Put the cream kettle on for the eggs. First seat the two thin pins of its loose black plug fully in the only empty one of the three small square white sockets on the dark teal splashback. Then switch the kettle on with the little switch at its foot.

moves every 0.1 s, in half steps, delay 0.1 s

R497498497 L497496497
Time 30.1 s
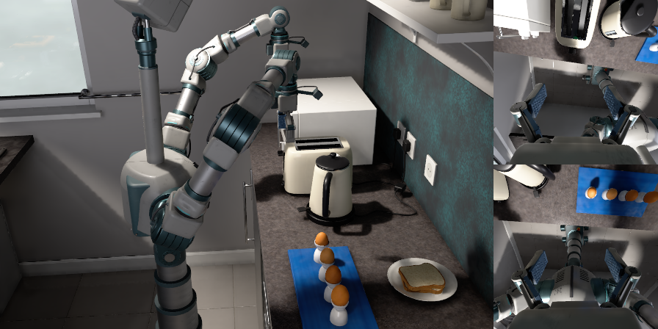C526 R520651599500600499515499401096e486615529 L523640704499600500514500401096e452623699

B499502496
B496508485
B493516470
B490524455
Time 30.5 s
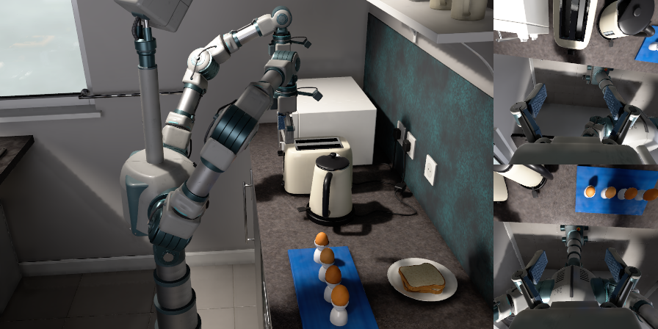C526 R519651597500600500511500401096e484615529 L526640702499600500511501401096e453623700

B487530444
B485534436
B485536432
B485536430
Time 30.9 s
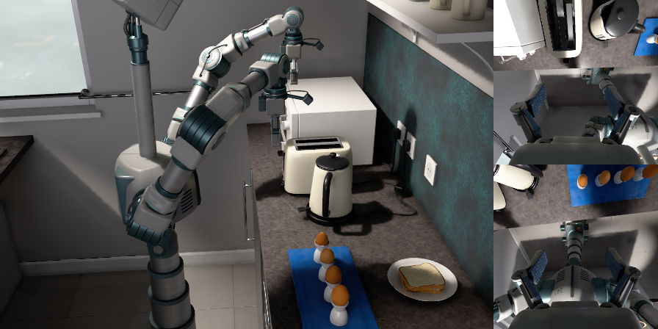C526 R511651594500600500494500400096e466615533 L536640695499600501493500400096e463623706

B485535432
B486532438
B488527447
B491521458
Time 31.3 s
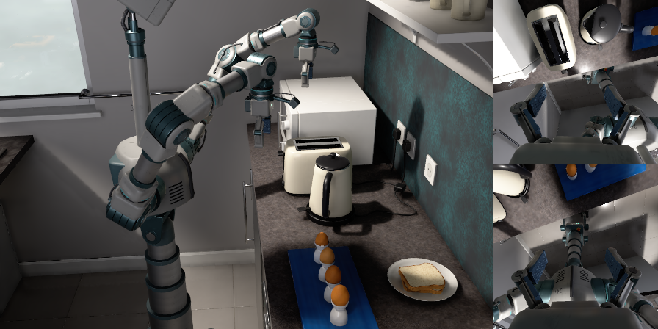C526 R502651592500600499474499403096e444615540 L546640687499600500474500404096e478623710

B494514472
B497506487
B497503491
B493507482
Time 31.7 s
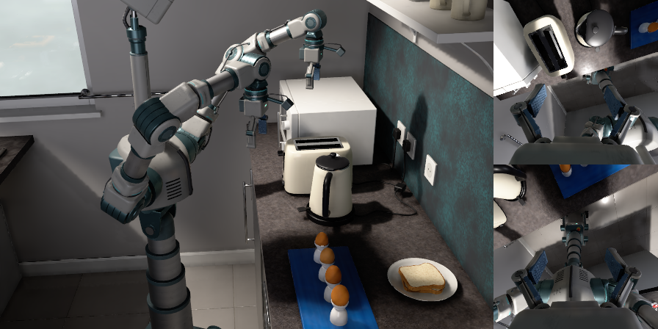C526 R498651591500600499467499406096e435615543 L550640682499600500467500406096e485622710

B488514468
B484521454
B480526443
B477530435
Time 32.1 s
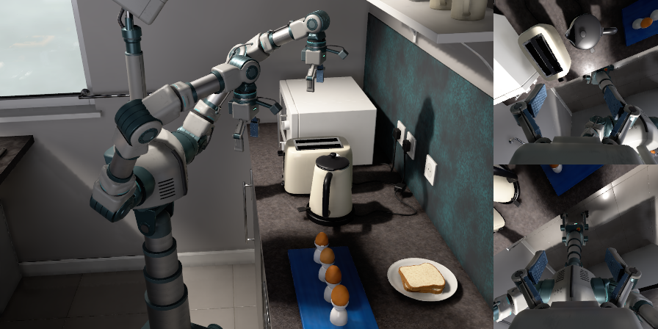C526 R489651587500600500456500410096e425615549 L551639672500600501456501410096e489623710

B476531431
B476530430
B477528433
B480525440
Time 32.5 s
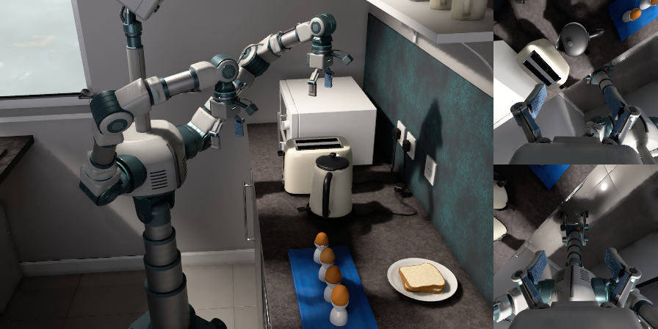C526 R476651590500600499438499421096e404615564 L554640660500600500438500421096e500623708

B483520450
B487515463
B492509477
B497504489
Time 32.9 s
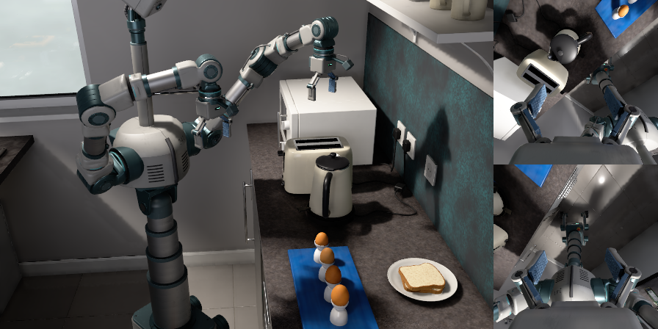C526 R466651592500600499428499431096e390615577 L553640650500600501428500431096e507623704

B497505490
B492511479
B486518463
R499494515 B482525450
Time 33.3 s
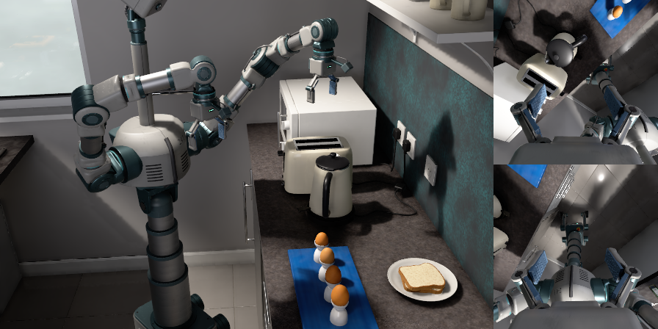C526 R462651590500600500424500435096e386615582 L552640644500600501424501435096e509623703

B479530440
B476533433
B475534430
B476533431
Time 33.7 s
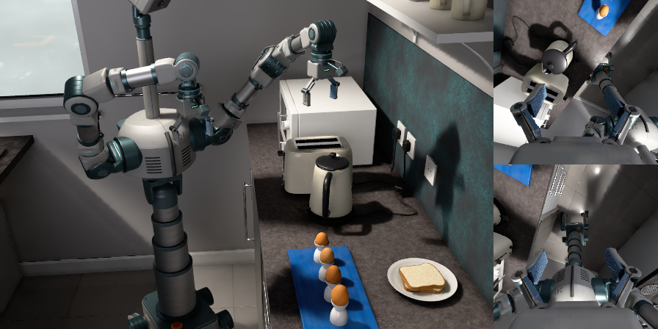C526 R451651599500600500413500450096e376615602 L549640634500600501413500450096e518623700

B478530435
B480526442
B484521453
B488515466
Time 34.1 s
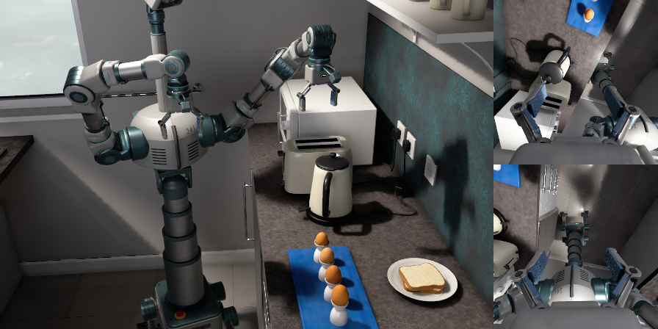C526 R442651608499600499405499468096e367615626 L546640624500600501405500468096e526623693

B493509481
hold
hold
hold
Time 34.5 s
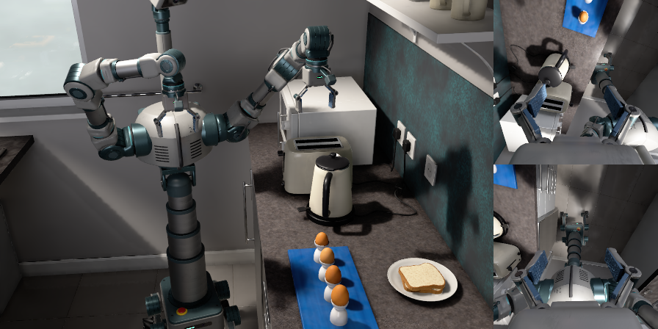C526 R439651610499600500404499472096e364615634 L543640621500600501404500472096e528622690

hold
hold
hold
hold
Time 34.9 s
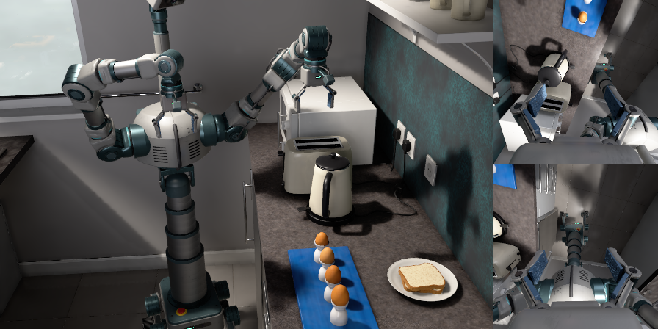C526 R439651609500600500404499472096e365615634 L543640620500600501404500472096e528623690

hold
hold
hold
L509510510500490498500
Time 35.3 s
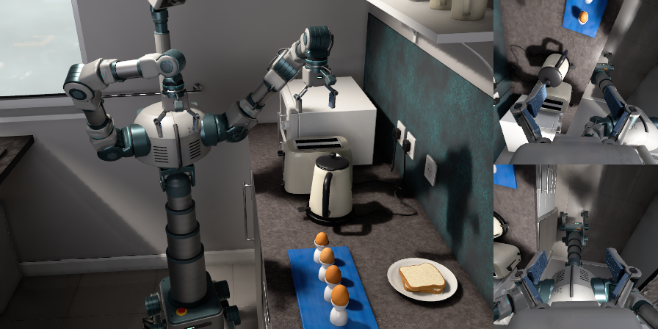C526 R439651609499600500404499472096e365615634 L544640620500600501404500472096e529623690

L523526521501480496500
L538538530501472494500
L545544535500466492500
L548548538500464492500
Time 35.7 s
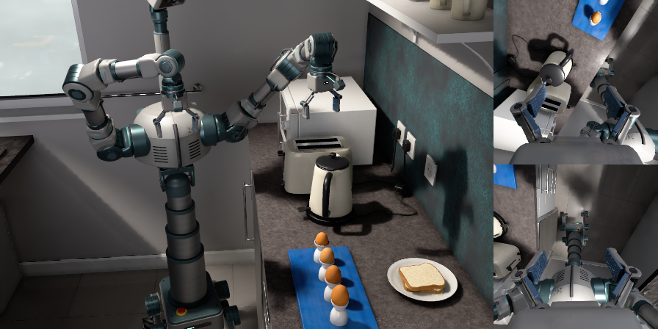C526 R439651609499600500404499472096e365615634 L550647625504600501410504456096e533624696

L547548536500464492500
L547548536500464492500
L547548534500464492500
L547548534498464492500
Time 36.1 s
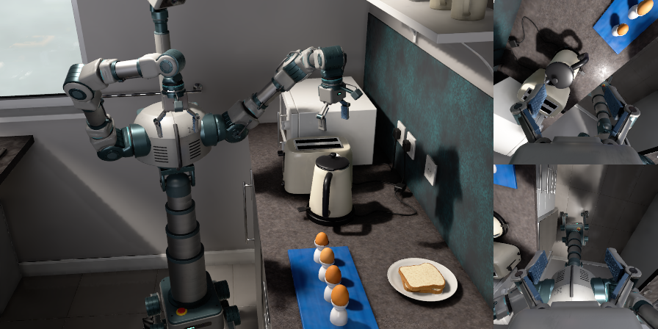C526 R439651609499600500404499472096e365615634 L562659633509600503426509433096e539629705

L547546536498464492500
L547546536500464492500
L547548536500464492500
L547548536498464492500
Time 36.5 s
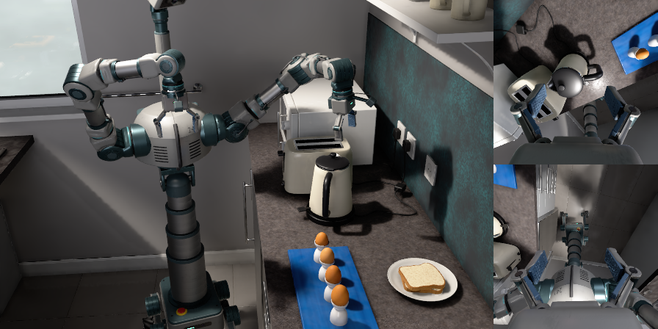C526 R439651609499600500404499472096e365615634 L573670640514599506448512415096e544634712

L547546534498464492500
L545546537498464492500
L545548537498464492500
L547548536498464492500
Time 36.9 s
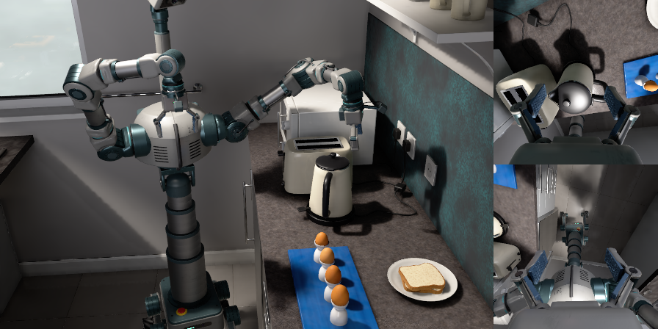C526 R439651609499600500404499472096e365615634 L585682648517598508475512404096e548639718

L547546534498464492500
L547546534498462492500
L547546536498462492500
L545548537500464492500
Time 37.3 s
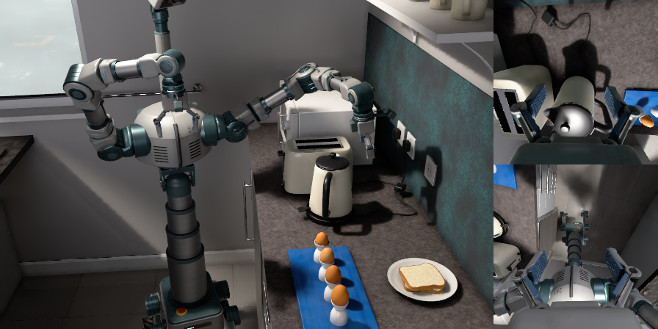C526 R439651609499600500404499472096e365615634 L596693655519597512504511401096e551645722

L545548537500464492500e510518500
L547546536498464492500e510518498
L547546536498464492460
L545548537500464492500
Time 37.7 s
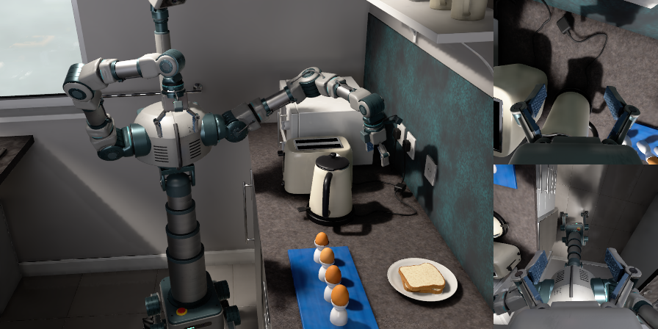C526 R439651609499600500404499472096e365615634 L607704663520596517532510406096e554650723

L547546536500464490500
L546548539500464490500
L546548539498464490500
L546546539500464490500
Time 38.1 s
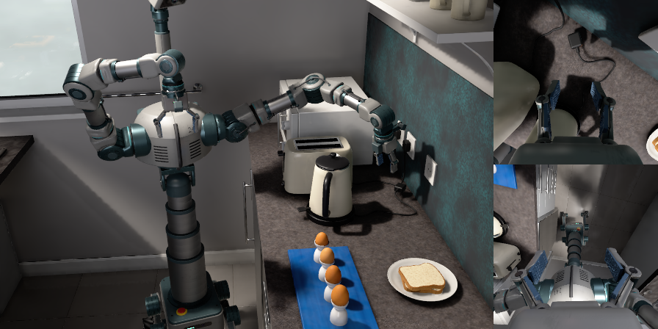C526 R439651609499600500404499472096e365615634 L619716671521595522558507419056e556656722

L545546537500466490500
L542542531500468492500
L535536529500472492500
L524524523500480492500
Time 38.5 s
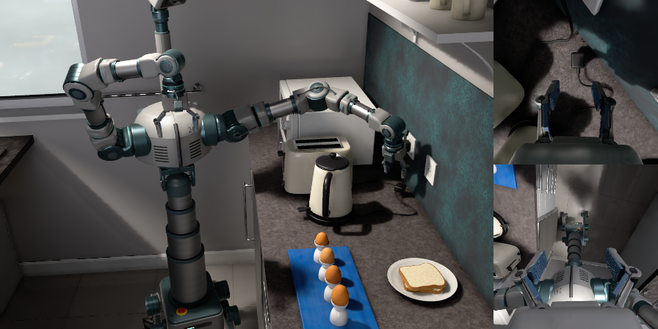C526 R439651609499600500404499472096e365615634 L629727678520594528577503436056e559662717

L514514517499488496500
L504504509500494498500
L499498504
L496494501500500498500
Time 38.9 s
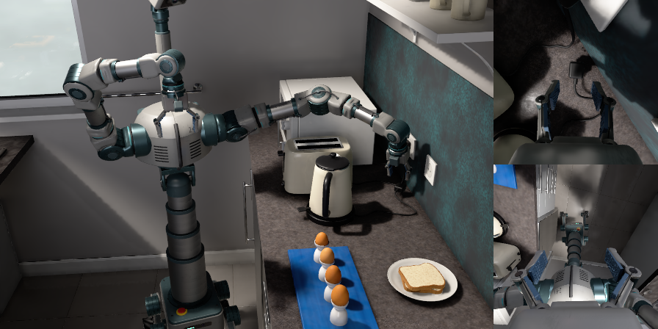C526 R439651609499600500404499472096e364615634 L633731681520593530582501443056e560665715

hold
hold
L495496503
hold
L493494504
